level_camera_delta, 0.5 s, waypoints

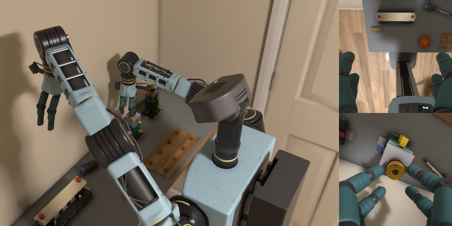R -132 1141 1392, -3 100 0, -11 0 -99, 31, tips 19 -24 131, 19 24 131, -19 23 131, -19 -23 131. L -274 787 942, 0 100 0, 51 0 86, 112, tips 19 66 131, 19 -66 131, -19 -66 131, -19 66 131. Base. Camera 1302, 2 64 77, 100 -3 0

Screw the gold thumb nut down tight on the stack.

R507500483500380500501t500500500i500500500m500500500r500500500 L500500500 B500500500
